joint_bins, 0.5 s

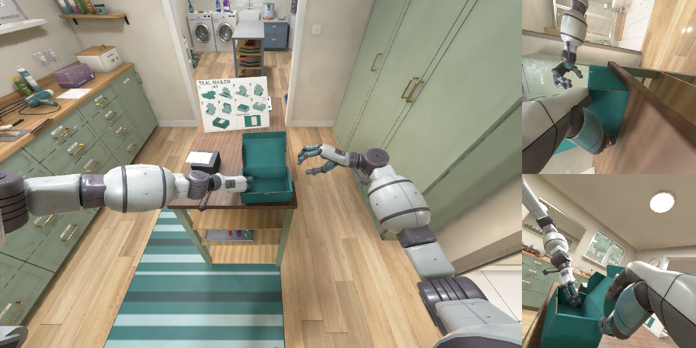R joints 28 32 -12 85 111 -66 -66, 672 -188 991, 15 70 -70, 33 63 70, 41, tips 21 28 153, 30 88 154, 6 90 155. L joints 75 49 -104 101 -15 -7 28, 682 90 876, 75 -12 -66, 7 99 -10, 4, tips 20 -49 152, 29 -73 154, 6 -74 154. Torso joints 566. Base. Head 0 47. Camera 107 0 1546, 68 0 -73, 0 -100 0

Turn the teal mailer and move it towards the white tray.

117 137 122 161 102 135 90 75 128 129 128 128 127 128 128 126 128 129 128 128 128 128 128 128 0 128 128 128 128 128 128 128 128 128 128 128 128 128 128 128
